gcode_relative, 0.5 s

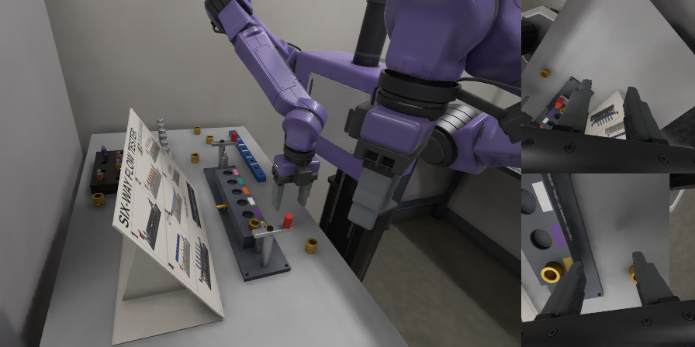R 273 62 107, -1 -1 -100, -97 24 0, 58. L 399 331 330, 0 0 -100, 95 31 0, 41. Base. Camera 678 482 534, -50 -69 -53, -84 54 10

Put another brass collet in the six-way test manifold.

T1 G91 G1 X-16.1 Y50.0 Z-40.1 A-0.1 B0.3 C0.4 S58.0
